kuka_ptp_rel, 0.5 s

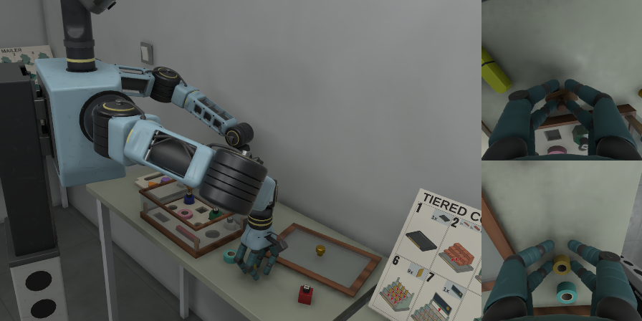R joints 86 69 -119 116 -107 62 41, 378 -291 18, 0 0 -100, -98 -20 0, 18, tips 19 -18 130, 19 16 130, -19 20 131, -19 -20 131. L joints 82 13 -107 75 -94 69 -24, 490 25 35, 0 0 -100, 3 -100 0, 6, tips 19 12 131, 19 -11 130, -19 -15 131, -19 15 131. Torso joints 745. Base. Camera -111 -1037 704, 46 80 -40, 88 -48 4

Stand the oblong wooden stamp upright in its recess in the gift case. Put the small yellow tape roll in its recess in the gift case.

R: PTP_REL {A1 3.76, A2 3.30, A3 2.50, A4 4.20, A5 2.88, A6 5.50, A7 -0.88}
R: GRIP(22.1)
R: SET_thumb({thumb_x 0.0, thumb_y -4.0, thumb_z 1.2})
R: SET_index({index_x 0.0, index_y 7.3, index_z 2.7})
R: SET_middle({middle_x 0.0, middle_y 7.1, middle_z 3.0})
R: SET_ring({ring_x 0.0, ring_y -7.2, ring_z 2.1})
L: PTP_REL {A1 3.38, A2 3.08, A3 1.43, A4 4.89, A5 1.45, A6 2.77, A7 -0.09}
L: GRIP(9.4)
L: SET_middle({middle_x 0.0, middle_y 2.0, middle_z -0.6})
L: SET_ring({ring_x 0.0, ring_y -2.0, ring_z -0.6})
